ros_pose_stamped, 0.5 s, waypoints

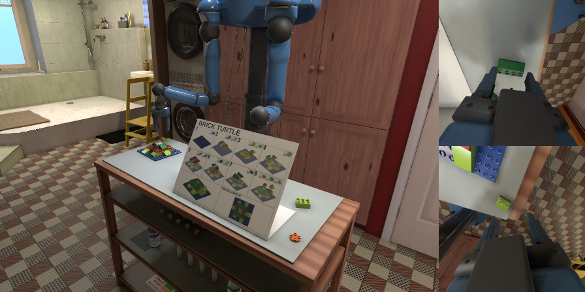R 340 -360 78, -1 0 -100, 51 -86 -1, 63. L 374 316 57, 1 0 -100, -98 20 -1, 62. Base. Camera 1268 870 554, -71 -60 -36, -65 76 0
right_pose: {position: {x: 0.3397, y: -0.3597, z: 0.0781}, orientation: {x: -0.964, y: -0.264, z: 0.003, w: 0.003}}
right_gripper: {position: 0.0627}
left_pose: {position: {x: 0.3736, y: 0.3157, z: 0.0567}, orientation: {x: -0.632, y: 0.775, z: -0.003, w: 0.001}}
left_gripper: {position: 0.0624}
base: {forward: 0.0000, left: 0.0000, turn_left: 0.000}

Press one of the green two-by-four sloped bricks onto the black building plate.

right_pose: {position: {x: 0.3397, y: -0.3599, z: 0.0780}, orientation: {x: -0.966, y: -0.259, z: 0.003, w: 0.003}}
left_pose: {position: {x: 0.3757, y: 0.3151, z: 0.0408}, orientation: {x: -0.631, y: 0.776, z: -0.002, w: -0.001}}
base: {forward: 0.0000, left: -0.0001, turn_left: 0.000}
